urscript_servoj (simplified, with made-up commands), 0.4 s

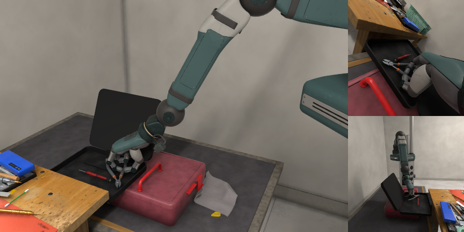R joints -64 70 83 -17 0, 331 601 80, 5 10 -99, 43 90 11, 0, tips 19 39 105, 20 56 107, 7 45 63. Torso joints 621. Camera -467 709 616, 87 -28 -41, -31 -95 1
servoj([-1.1234, 1.2204, 1.4570, -0.2888, 0.0021])
rq_move(255)
set_thumb([0.019, 0.039, 0.105])
set_index([0.020, 0.056, 0.107])
set_middle([0.007, 0.045, 0.063])
set_torso([0.621])

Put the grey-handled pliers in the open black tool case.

servoj([-1.1239, 1.2297, 1.4489, -0.2909, 0.0024])
set_thumb([0.022, 0.051, 0.097])
set_index([0.021, 0.044, 0.100])
